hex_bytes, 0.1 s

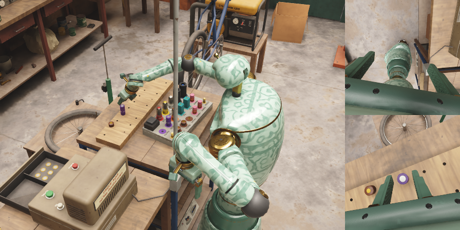R -281 1260 1657, -44 84 31, 57 0 82, 40. L 41 1056 882, 0 100 1, -72 0 69, 110. Base. Camera 1390, 0 64 77, 100 0 0

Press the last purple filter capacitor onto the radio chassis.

8067FC81A8068007E6A3A800800800800800800000800800800
